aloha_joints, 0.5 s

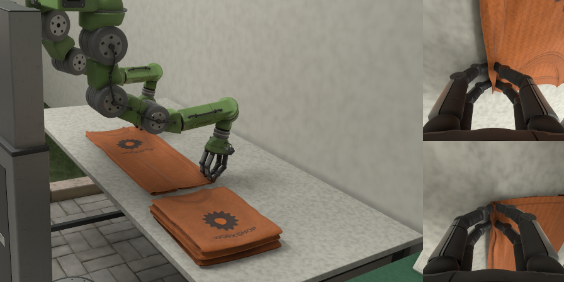R joints 5 5 47 44 129 136 -51, 506 -237 24, -20 2 -98, -97 10 20, 0, tips 18 -6 147, 18 10 147, -18 8 147, -18 -9 147. L joints 15 34 25 26 36 -119 19, 573 352 24, -20 3 -98, -97 10 20, 0, tips 19 5 147, 18 -11 147, -18 -8 147, -18 9 147. Torso joints 735. Base. Camera -629 -1525 775, 62 71 -34, 77 -63 8
[0.267, 0.601, 0.442, 0.460, 0.630, -2.083, 0.331, 0.00, 0.019, 0.005, 0.147, 0.018, -0.011, 0.147, -0.018, -0.008, 0.147, -0.018, 0.009, 0.147, 0.094, 0.081, 0.826, 0.760, 2.251, 2.375, -0.886, 0.00, 0.018, -0.006, 0.147, 0.018, 0.010, 0.147, -0.018, 0.008, 0.147, -0.018, -0.009, 0.147, 0.735, 0.000, 0.000, 0.000]

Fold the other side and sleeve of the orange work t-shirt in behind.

[0.270, 0.580, 0.465, 0.477, 0.641, -2.085, 0.328, 0.00, 0.018, 0.004, 0.143, 0.018, 0.001, 0.140, -0.018, 0.002, 0.140, -0.018, -0.001, 0.140, 0.094, 0.072, 0.826, 0.778, 2.256, 2.363, -0.878, 0.00, 0.019, -0.004, 0.142, 0.018, 0.000, 0.140, -0.018, -0.002, 0.139, -0.018, 0.001, 0.139, 0.735, 0.000, 0.000, 0.000]
